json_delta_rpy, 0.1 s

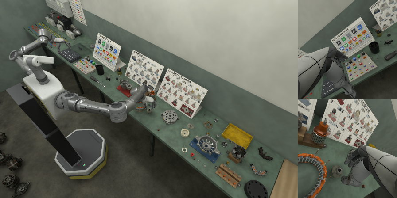R 576 -539 93, -8 -10 -99, 81 -58 0, 40, tips 14 23 134, 26 78 136, 6 78 135, -11 44 72. L 432 456 306, 0 0 -100, -100 0 0, 104, tips 9 10 133, 25 -112 135, 6 -113 135, -11 -113 131. Base. Camera -122 -1120 1254, 50 42 -76, 66 -75 2

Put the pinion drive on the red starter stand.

{"right": {"position": {"x": 2.9, "y": 1.7, "z": -1.0}, "rotation": {"roll": 0.1, "pitch": 0.0, "yaw": 1.2}, "grip": 0.39}}
